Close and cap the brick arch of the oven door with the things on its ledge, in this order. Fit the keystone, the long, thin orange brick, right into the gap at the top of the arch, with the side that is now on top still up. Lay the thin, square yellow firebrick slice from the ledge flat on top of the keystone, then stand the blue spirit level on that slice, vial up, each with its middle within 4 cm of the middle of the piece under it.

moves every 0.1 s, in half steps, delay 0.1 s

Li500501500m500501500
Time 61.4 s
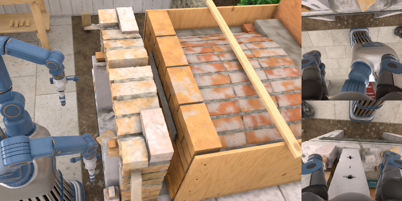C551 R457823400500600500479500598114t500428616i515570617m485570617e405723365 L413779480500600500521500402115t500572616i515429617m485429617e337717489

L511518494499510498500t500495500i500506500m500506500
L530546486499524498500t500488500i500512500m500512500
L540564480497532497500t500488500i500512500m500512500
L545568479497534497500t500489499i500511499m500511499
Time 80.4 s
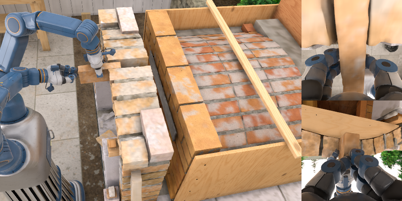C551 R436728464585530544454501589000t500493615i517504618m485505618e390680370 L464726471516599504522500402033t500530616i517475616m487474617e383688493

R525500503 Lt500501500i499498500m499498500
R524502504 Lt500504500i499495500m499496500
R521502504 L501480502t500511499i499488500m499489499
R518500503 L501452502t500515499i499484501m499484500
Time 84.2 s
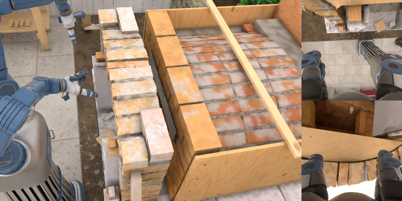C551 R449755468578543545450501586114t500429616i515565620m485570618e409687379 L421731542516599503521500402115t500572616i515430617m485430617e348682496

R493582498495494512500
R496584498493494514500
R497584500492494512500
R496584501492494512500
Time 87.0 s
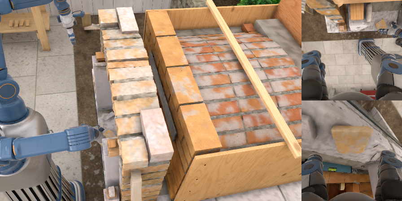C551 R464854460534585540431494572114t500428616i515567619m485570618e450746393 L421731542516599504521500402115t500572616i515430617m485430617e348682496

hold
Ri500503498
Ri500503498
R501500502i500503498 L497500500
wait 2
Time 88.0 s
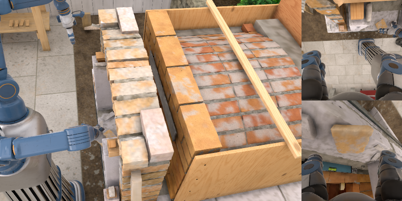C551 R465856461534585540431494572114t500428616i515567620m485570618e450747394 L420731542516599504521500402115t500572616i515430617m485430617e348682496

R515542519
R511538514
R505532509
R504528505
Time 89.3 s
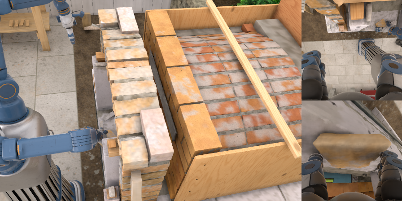C551 R468870466533586539431494572109t500433616i515565618m485565618e450760399 L421731542516599504521500402115t500572616i515430617m485430617e348682496

Rt500504499i500498498m500497499
Rt500504499i500497499m500496499
Rt500505500i500496500m500496500
Rt500505500i500495500m500495500
Rt500506500i500495500m500495500
Rt500506500i500495500m500495500
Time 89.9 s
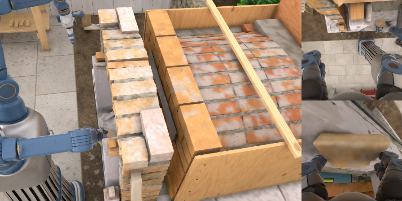C551 R468870466533586539431494572097t500440616i515560617m485559617e450760399 L421731542516599504521500402115t500572616i515430617m485430617e348682496

Rt500500501i500499500m500495500
Rt500499500m500495500
Rm500495500
Rm500495500
Rm500495500
Rm500495500
Rm500495500
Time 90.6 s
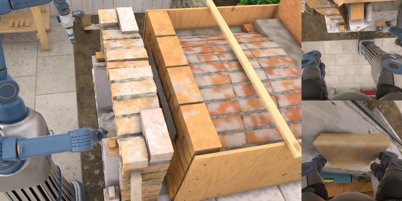C551 R468870466533586539431494572093t500439615i515560617m485550617e450760399 L421731542516599504521500402115t500572616i515430617m485430617e348682496

Rm500495500
Rm500495500
Rt500507501i500495501m500496500
Rt500518501i500487501m500488499
Rt500527500i500479501m500481498
Rt500529499i500477500m500478497
Rt500529498i500477500m500476496
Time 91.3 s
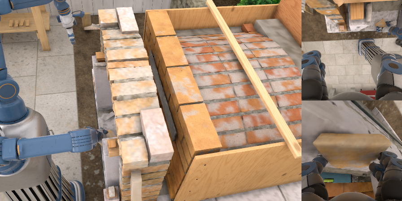C551 R468870465533586539431494572089t500442616i515558617m485549618e450760399 L421731542516599504521500402115t500572616i515430617m485430617e348682496

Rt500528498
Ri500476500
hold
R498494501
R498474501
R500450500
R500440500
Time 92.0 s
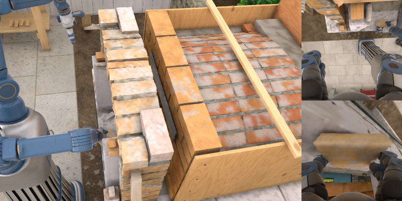C551 R468867466533586539431494572089t500442616i516558617m485549618e450755399 L421731542516599504521500402115t500572616i515430617m485430617e348682496

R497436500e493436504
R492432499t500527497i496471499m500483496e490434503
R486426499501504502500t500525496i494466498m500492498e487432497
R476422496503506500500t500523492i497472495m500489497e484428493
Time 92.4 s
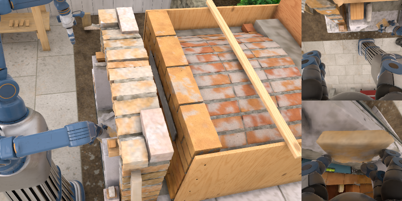C551 R467850466534586539432493573045t500465615i515539618m485526614e448741398 L420731542516599504521500402115t500572616i515430617m485430617e348682496

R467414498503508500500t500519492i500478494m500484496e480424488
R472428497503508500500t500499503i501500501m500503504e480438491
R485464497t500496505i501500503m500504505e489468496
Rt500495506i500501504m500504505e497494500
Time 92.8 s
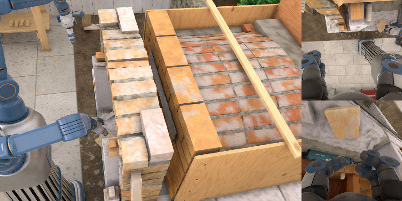C551 R461836465536585539435492576026t500475613i515527616m485521615e444729396 L420731542516599504521500402115t500572616i515430617m485430617e348682496

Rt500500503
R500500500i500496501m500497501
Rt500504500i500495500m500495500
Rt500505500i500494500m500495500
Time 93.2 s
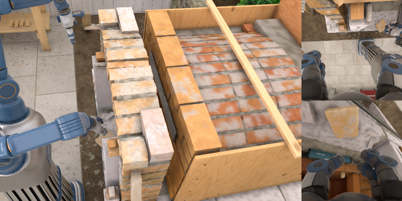C551 R461836465536585539435492576026t500475616i515525618m485521618e444728397 L421731542516599504521500402115t500572616i515430617m485430617e348682496

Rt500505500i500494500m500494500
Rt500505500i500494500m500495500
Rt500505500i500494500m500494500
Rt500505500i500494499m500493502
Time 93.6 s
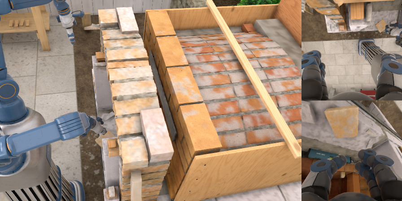C551 R461836465536585539435492576016t500479616i515520618m485516618e444728397 L420731542516599504521500402115t500572616i515430617m485430617e348682496

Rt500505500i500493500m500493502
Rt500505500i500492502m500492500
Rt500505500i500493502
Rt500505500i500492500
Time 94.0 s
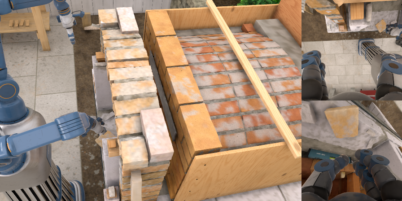C551 R461836465536585539435492576003t500485616i515513621m485509620e444728397 L420731542516599504521500402115t500572616i515430617m485430617e348682496

R502502499t500495500i500501498m500505499
R502508496500498500500t500488500i500511497m500516499
R502514496500496500500t500483500i500519499m500521500
R502516496t500481500i500522500m500523500
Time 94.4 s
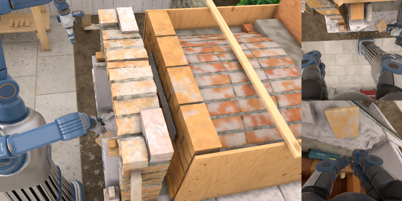C551 R461838465535585540434492575014t500478616i515516618m485516618e445730396 L420731542516599504521500402115t500572616i515430617m485430617e348682496

R502516496498496501500t500479500i500525500m500521500
R502514496t500479500i500524499m500520500
R502514496499498498500t500478499i500523499m500523499
R502514496499496498500t500479499i500523499m500525499
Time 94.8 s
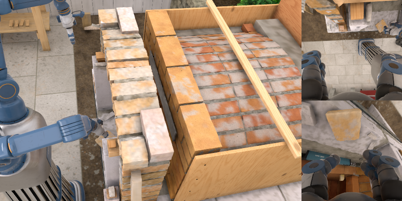C551 R462841464534585540433492574054t500459617i515538618m485535618e446733396 L421731542516599504521500402115t500572616i515430617m485430617e348682496

R502514496t500479499i500523499m500525499
R501514494498498501500t500480500i500522499m500524499
R502514496498496501500i500516500
R502514496500496500500m500510500
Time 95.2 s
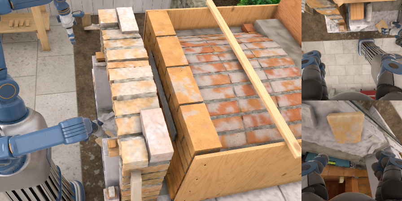C551 R462844463533586540431493572104t500436617i515563618m485562618e447735396 L421731542516599504521500402115t500572616i515430617m485430617e348682496

R502516496500498500500t500495499i500505499m500506499
R502514496500498500500
R502514496500496500500
R501514494498496501500
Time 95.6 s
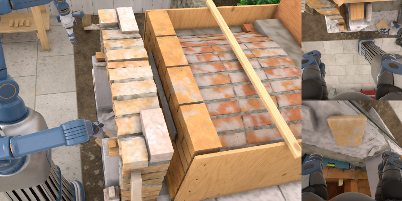C551 R463848462532586541429493570114t500428616i515570617m485570617e448739395 L421731542516599504521500402115t500572616i515430617m485430617e348682496

R501514494498496501500
R502514496
R502516496499498498500
R503514495499496498500
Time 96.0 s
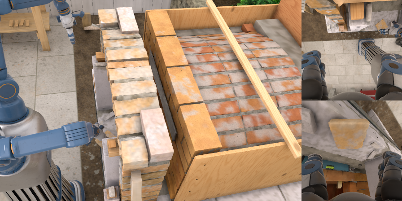C551 R464851461530586540427494568114t500428616i515570617m485570617e449741394 L420731542516599504521500402115t500572616i515430617m485430617e348682496

R503514495
R502514496498498501500
R500510497498498501500
R500504500500498500500
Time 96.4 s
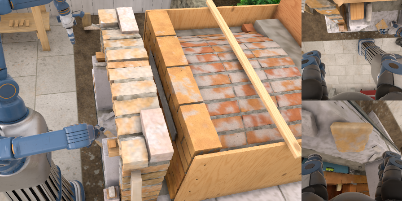C551 R464854460529587540426494567114t500428616i515570617m485571617e449743394 L421731542516599504521500402115t500572616i515430617m485430617e348682496

hold
hold
R502520506
R507542512
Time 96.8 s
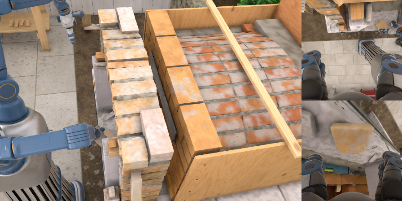C551 R465856461529587541426494567114t500428616i515570617m485571617e450745395 L420731542516599504521500402115t500572616i515430617m485430617e348682496

R507544512
R508536509
R505530506502500499500e500528510
R501528504e501526504
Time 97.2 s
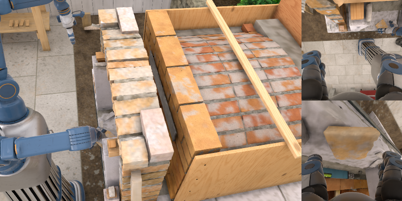C551 R466864463529587541426494566114t500428616i515570617m485571617e450754397 L421731542516599504521500402115t500572616i515430617m485430617e348682496

R501524504
R503522503
R501516502
hold
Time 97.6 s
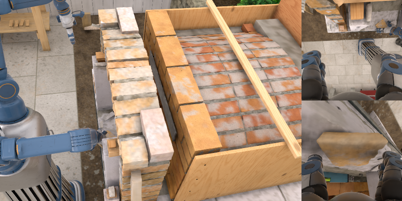C551 R467870464529586541425494566114t500428616i515570617m485571617e450759398 L421731542516599504521500402115t500572616i515430617m485430617e348682496

hold
Rt500502500i500497500m500497500
Rt500505500i500494500m500495500
Rt500505500m500495500
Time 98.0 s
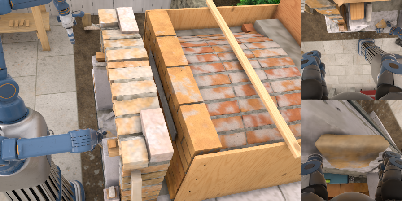C551 R467870464530586541425494566114t500430616i515568617m485568618e450759398 L420731542516599504521500402115t500572616i515430617m485430617e348682496

Rt500505500i500495500m500496500
Rt500505500i500495500m500496500
Rt500505500i500495500m500496500
Rt500505500i500495500m500496500
Rt500504500i500495500m500496500
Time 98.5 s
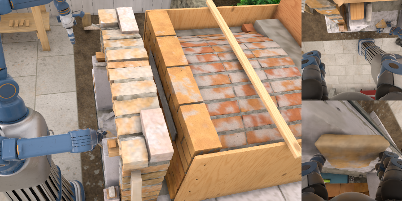C551 R467870464530586541425494566099t500438616i515560617m485561618e450759398 L420731542516599504521500402115t500572616i515430617m485430617e348682496

Rt500504500i500495500m500496500
Rt500499500i500501500m500496500
Rt500499500i500501500m500496500
Rm500496500
Rm500496500
Rm500496500
Rm500496500
Rm500496500
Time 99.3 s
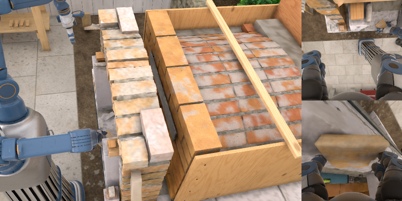C551 R467870464530586541425494566095t500438616i515560617m485552618e450759398 L421731542516599504521500402115t500572616i515430617m485430617e348682496

Rm500496500
Rm500496500
Rm500496500
Rm500496500
Rm500495500
Rt500505501i500496501m500497500
Rt500516502i500487502m500489499
Rt500526500i500479501m500481497
Rt500528499i500478500m500478496
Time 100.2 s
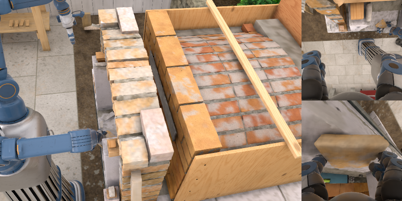C551 R467870464529586541425494566089t500441616i515558618m485549618e450759398 L420731542516599504521500402115t500572616i515430617m485430617e348682496

Ri500478500m500477496
hold
hold
R500488500
R500476500
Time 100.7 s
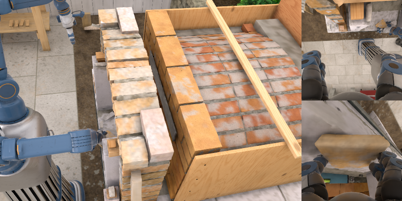C551 R467870464529586541425494566089t500442616i515558618m485549618e450758398 L421731542516599504521500402115t500572616i515430617m485430617e348682496

R498462501
R497452500
R499450498
R499456498
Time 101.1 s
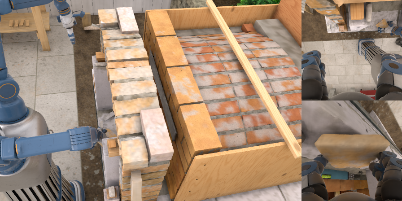C551 R467861464530586541426494566089t500442616i516558618m485549618e450750397 L421731542516599504521500402115t500572616i515430617m485430617e348682496

R497472500
hold
R500498500
hold
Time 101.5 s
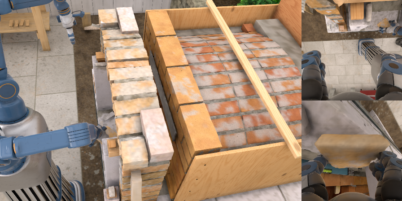C551 R467857464530586541425494566089t500442616i516558618m485549618e449747397 L421731542516599504521500402115t500572615i515430617m485430617e348682496

R497492500
R493470498
R487446497500502500500
R477424498503506500500e483430498
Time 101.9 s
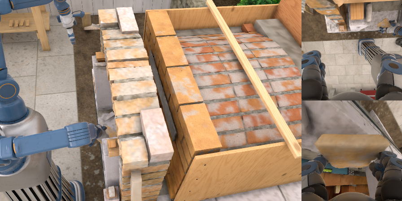C551 R466853463530586541426494567089t500442616i516558618m485549618e448741397 L421731542516599504521500402115t500572615i515430617m485430617e348682496

R467410498503510500500e476420493
R465402498503512500500e470416491
R460400499503512500500e464414491
R462398498504512499500e455412493
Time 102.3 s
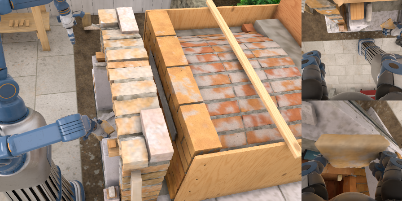C551 R458831463533585540432492573089t500442616i516558618m485549618e442723395 L421731542516599504521500402115t500572615i515430617m485430617e348682496

R463398499506512501500e448414491
R466398499503512500500
R470398501503512500500
R476396502503512500500
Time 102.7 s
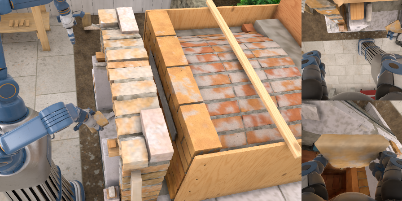C551 R451809463537584540439490578089t500442616i516558618m485549618e429704392 L421731542516599504521500402115t500572615i515430617m485430617e348682496

R478394502503510500500
R483394501503510500500
R488394502504510499500
R493392504504508499500i498478500m498476496
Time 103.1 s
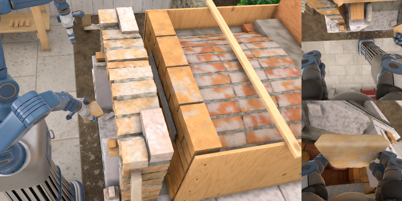C551 R447787463540583539445488583089t500442616i516558618m485549618e412689386 L420731542516599504521500402115t500572615i515430617m485430617e348682496

R495392504503508500500
R498392504501508502500
R501390504503506500500
R499390506503506500500
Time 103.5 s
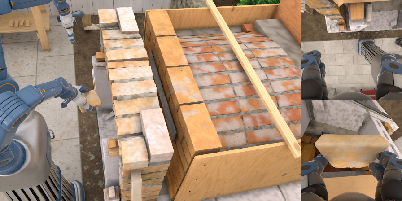C551 R446766464541583538449486585089t500442616i515558618m485549618e402683377 L421731542516599504521500402115t500572615i515430617m485430617e348682496

R498390504503508500500
R498390504503508500500
R501390504503506500500
R499392506502506499500
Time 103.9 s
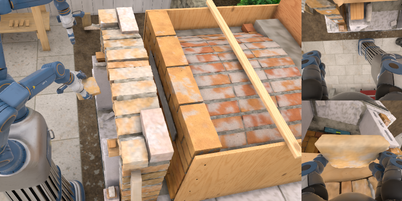C551 R446743464543582537454485588089t500442616i515558618m485549618e396681373 L420731542516599504521500402115t500572615i515430617m485430617e348682496

R498392504502508499500
R500392503503508500500
R503396503503506500500
R511410507503506500500
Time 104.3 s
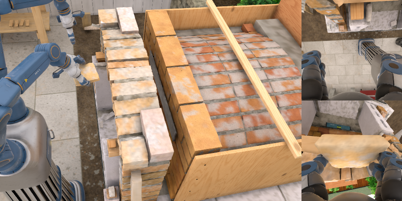C551 R446717465545582536459483590089t500442616i515558618m485549618e394681374 L420731542516599504521500402115t500572615i515430617m485430617e348682496

R523428509502506499500
R539450512502504499500
R553468511
R565486514
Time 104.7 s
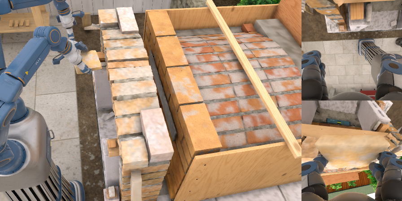C551 R452706467546581535462482591089t500442616i515558618m485549618e400682380 L420731542516599504521500402115t500572615i515430617m485430617e348682496

R571498514
R574502514
R575502516
R575504516
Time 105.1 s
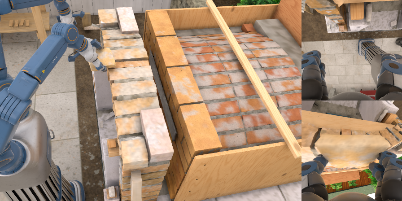C551 R469705471546582535462482591089t500442616i515558618m485549618e409687389 L421731542516599504521500402115t500572615i515430617m485430617e348682496

R575504516
R575502516
R568502514
R540500508
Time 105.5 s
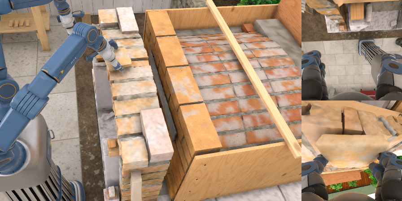C551 R488707475546582535462482591089t500442616i515558618m485549618e419696401 L421731542516599504521500402115t500572615i515430617m485430617e348682496

hold
R496494498
hold
R496496498
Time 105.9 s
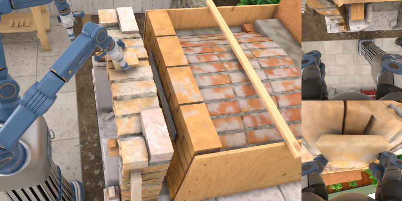C551 R489707475546581535462482591089t500442616i515558618m485549618e419697403 L420731542516599504521500402115t500572615i515430617m485430617e348682496

R498504501
R498512501502502499500i500478500
R497516500
R495514497
